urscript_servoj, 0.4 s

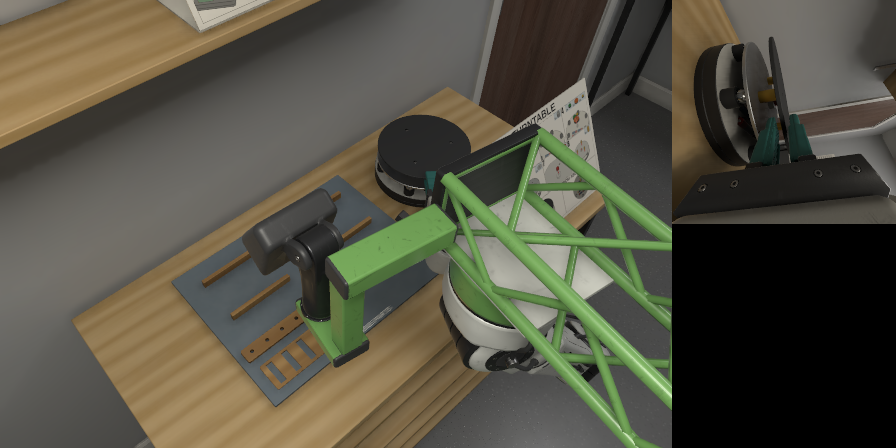R joints 108 41 -105 109 136 36 -8, 822 -328 102, 87 -49 0, 0 1 100, 18. Torso joints 513. Base. Camera 106 369 1120, 55 -32 -77, -52 -85 -1
servoj([1.8817, 0.7173, -1.8357, 1.9045, 2.3731, 0.6232, -0.1450])
rq_move(207)
set_torso([0.513])
set_base([0.000, 0.000, 0.0000])

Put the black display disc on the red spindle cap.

servoj([2.0335, 0.7678, -1.9691, 2.0905, 2.4173, 0.6933, -0.1957])
rq_move(120)
set_base([0.000, 0.000, 0.0001])
